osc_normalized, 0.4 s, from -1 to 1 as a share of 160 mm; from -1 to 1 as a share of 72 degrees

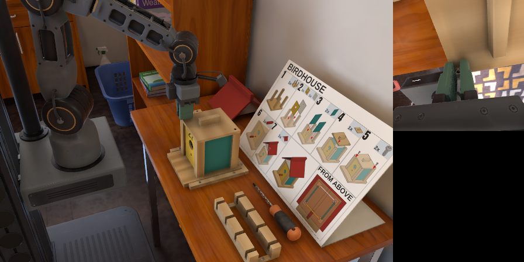R 375 -136 158, 0 1 -100, -6 -100 -1, 9. Base. Camera 82 -907 678, 32 75 -58, 92 -39 0

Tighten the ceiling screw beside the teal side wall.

[0.000, 0.000, 0.000, 0.000, 0.001, -0.060, 0.48, 0.000, 0.000, 0.000]
